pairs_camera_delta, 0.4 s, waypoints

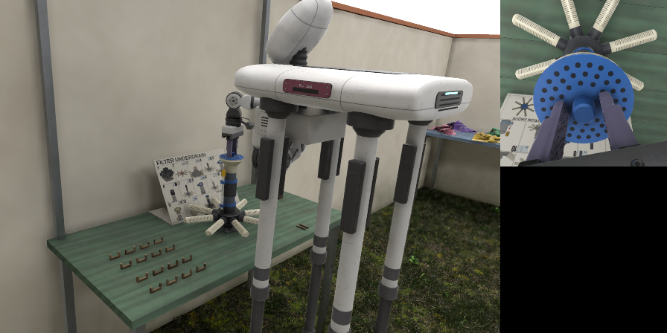R -77 -55 1613, -7 96 28, -41 22 -88, 34. Base. Camera 744, 6 -96 -28

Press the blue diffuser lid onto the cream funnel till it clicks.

position x=+2 y=-16 z=-5 rotation rx=-0.1 ry=+0.0 rz=+0.0 grip=+2 | base forward=+0 left=+0 turn_left=+0.0
